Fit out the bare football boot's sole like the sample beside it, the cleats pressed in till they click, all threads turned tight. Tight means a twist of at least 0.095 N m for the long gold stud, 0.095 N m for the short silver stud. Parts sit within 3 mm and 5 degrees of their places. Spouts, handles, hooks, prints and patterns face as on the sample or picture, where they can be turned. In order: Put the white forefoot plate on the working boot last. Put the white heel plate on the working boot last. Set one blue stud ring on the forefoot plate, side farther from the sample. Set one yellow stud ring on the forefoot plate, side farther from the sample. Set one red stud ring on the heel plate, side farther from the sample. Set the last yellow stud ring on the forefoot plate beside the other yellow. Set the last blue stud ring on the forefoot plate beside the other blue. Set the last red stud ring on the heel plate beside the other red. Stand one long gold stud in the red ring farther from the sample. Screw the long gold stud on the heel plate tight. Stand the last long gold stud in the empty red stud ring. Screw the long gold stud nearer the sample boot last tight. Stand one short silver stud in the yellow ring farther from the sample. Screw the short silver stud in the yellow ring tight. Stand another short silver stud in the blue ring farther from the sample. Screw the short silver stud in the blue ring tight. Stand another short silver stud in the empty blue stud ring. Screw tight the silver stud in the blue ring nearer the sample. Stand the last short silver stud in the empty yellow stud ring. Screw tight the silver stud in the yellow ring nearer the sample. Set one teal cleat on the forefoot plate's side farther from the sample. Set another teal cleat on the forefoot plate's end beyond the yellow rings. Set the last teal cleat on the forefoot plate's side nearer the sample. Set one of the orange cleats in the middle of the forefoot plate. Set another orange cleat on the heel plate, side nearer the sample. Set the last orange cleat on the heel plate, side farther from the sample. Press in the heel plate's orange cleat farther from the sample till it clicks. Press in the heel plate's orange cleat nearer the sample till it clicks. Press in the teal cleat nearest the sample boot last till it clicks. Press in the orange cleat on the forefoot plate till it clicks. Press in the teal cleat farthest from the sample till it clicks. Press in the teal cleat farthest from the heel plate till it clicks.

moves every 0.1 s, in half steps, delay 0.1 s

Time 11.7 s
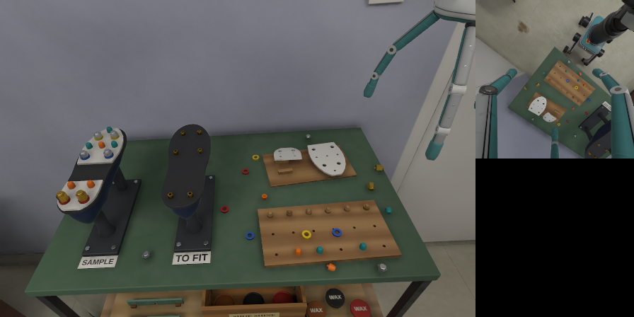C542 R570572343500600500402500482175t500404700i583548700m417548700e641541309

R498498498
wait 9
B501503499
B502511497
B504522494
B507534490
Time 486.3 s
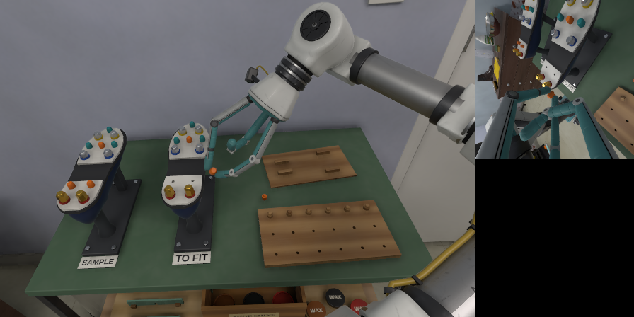C542 R483600346435571473576564487034t500483702i462478622m493505700e587569299

R429500516454522494500
R429510516454520492500
R431518516454520492500
R436528512456518492500
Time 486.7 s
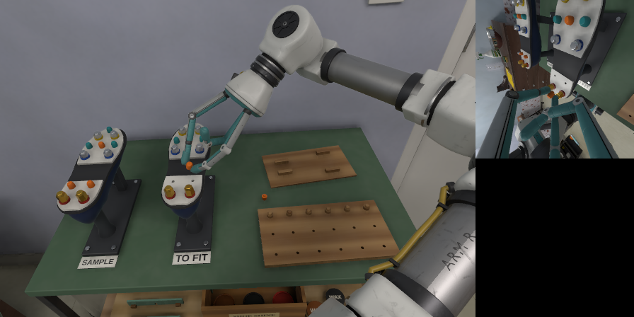C542 R472599348434565463575555462034t500483702i462478622m493505700e580565308

R448534510462516493500
R462540507474512495500
R478536503484508497500
hold
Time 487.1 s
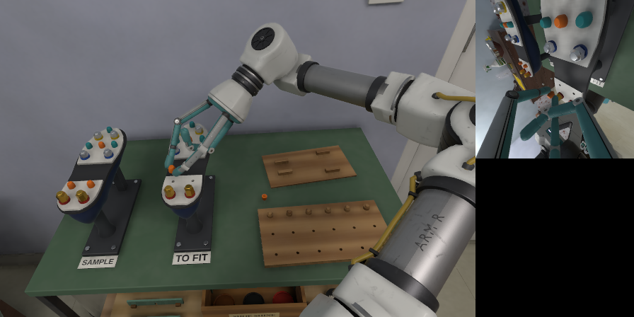C542 R463604350433559455573541445034t500483702i462478622m493505700e574566316

R496510498
R498502498500500498500
hold
hold
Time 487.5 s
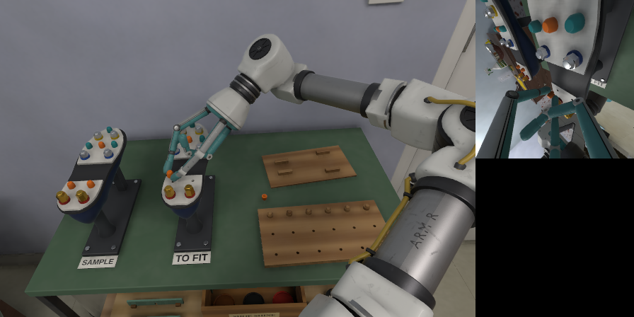C542 R462607350432558454572539443034t500483702i462478622m493505700e573567317

R498500498494496494500
R500502498488492490500e471486523
R500502498488492490500
hold
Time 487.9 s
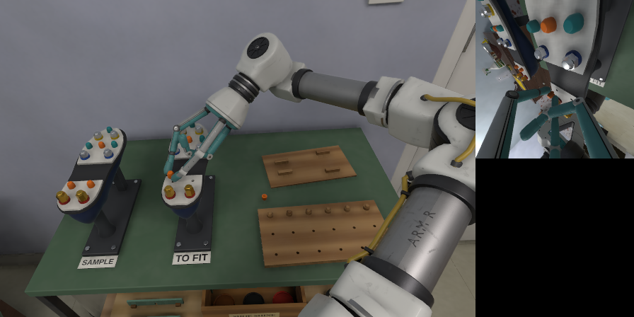C542 R463607350435558452574536443034t500483702i462478622m493505700e571566319

hold
hold
hold
hold
R496500496500498500500
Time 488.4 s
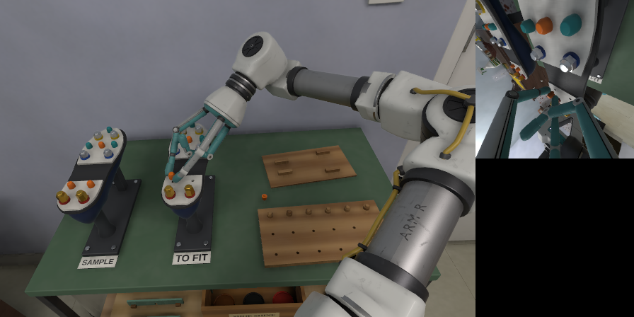C542 R463607349437559448576532444034t500483702i462478622m493505700e569565320

R496502498500498498500
R496504498
R496506498500498498500
R498508496
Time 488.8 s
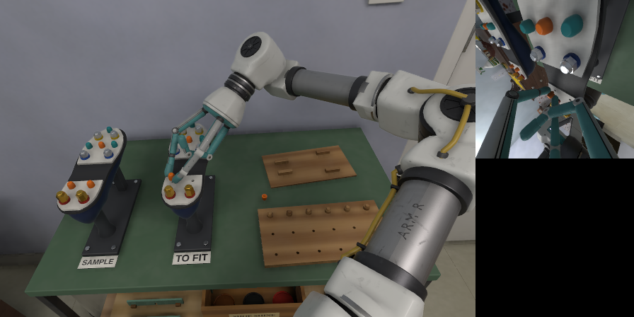C542 R463608349438559448577531444034t500483702i462478622m493505700e569565320

R498508498
R498506498
hold
R498502498500500500500m500499500
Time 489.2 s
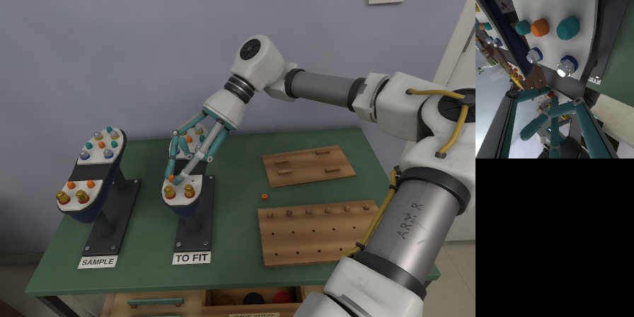C542 R463609349439559447577531445034t500483702i462478622m492505700e569565321

hold
Rt500502500m501499499
R498498498m502499499
Rm503498499
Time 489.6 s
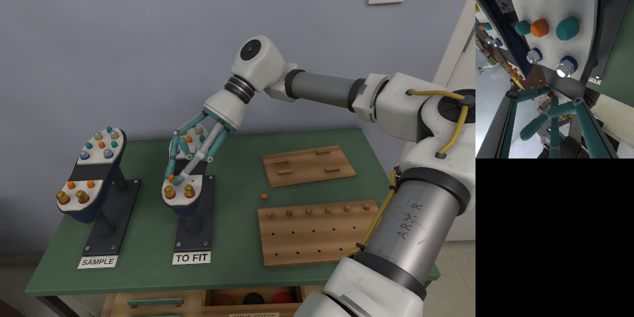C542 R463609349438559447577531445035t500483702i462478622m492505700e569565321

Rt500502499
Rm504497499
Rm503496499
hold
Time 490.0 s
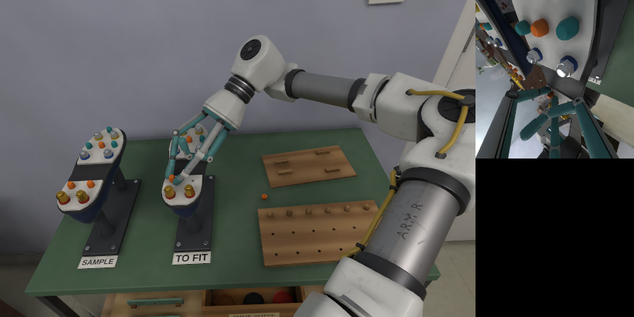C542 R463609349439559447577531445034t500483702i462478622m492505700e569565321

hold
R496492498
R496488498
Rt500502500
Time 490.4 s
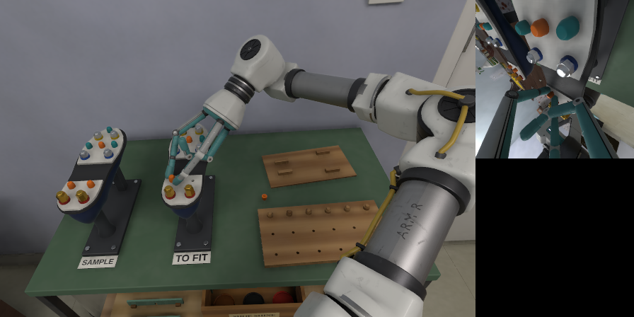C542 R463609349439559447577531445034t500483702i462478622m492505700e569565321

R498492496
Rm502497499
hold
hold
hold
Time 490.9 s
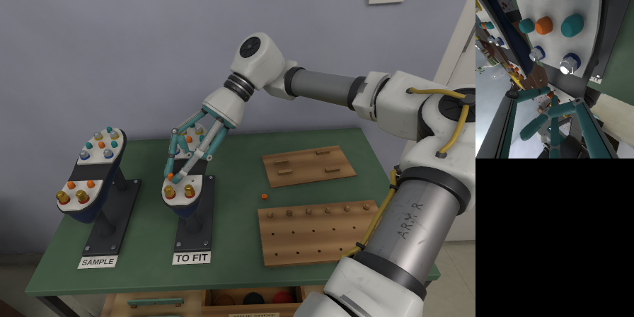C542 R463608349439559447577531445034t500482702i462478622m493504700e569565321

R500498498
hold
R502500498500502502500
R500502498
R500504498
R498504498
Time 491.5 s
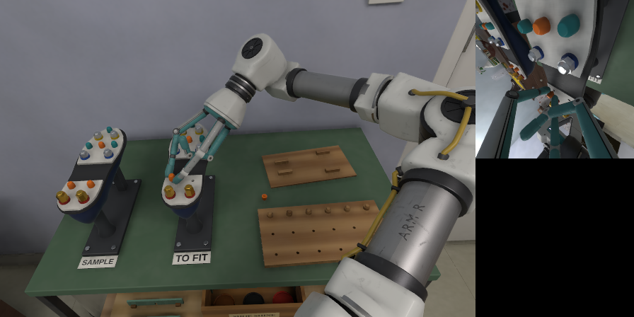C542 R463608349438558448577532444034t500482702i462478622m493504700e569565320

R498504498
R498504498
hold
hold
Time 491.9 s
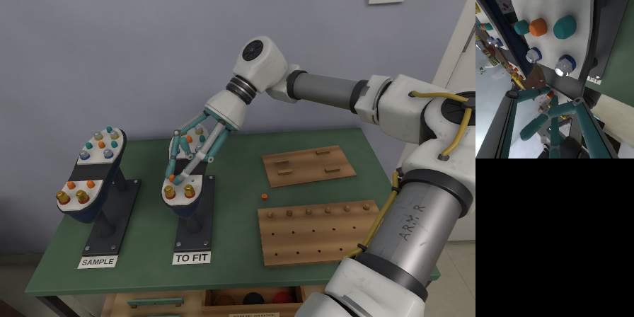C542 R463609349438558448576532444034t500482702i462478622m492504700e569566320

hold
R498494498
R498488498
hold
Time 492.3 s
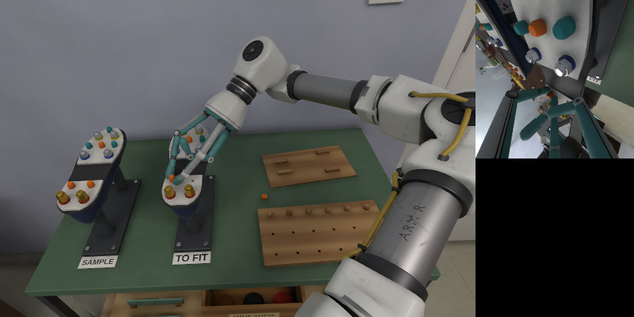C542 R463609349438558448577532444034t500482702i462478622m492504700e570566320

hold
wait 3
R496498498
R496500498502500500500
R496502498
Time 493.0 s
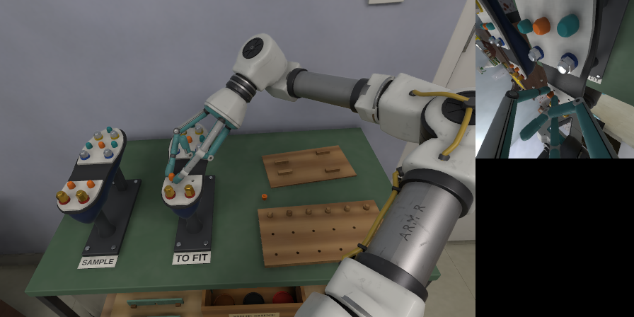C542 R463608349438558448577532444034t500482702i462478622m493504700e569566320

R498504498
R498504498
R498506498
hold
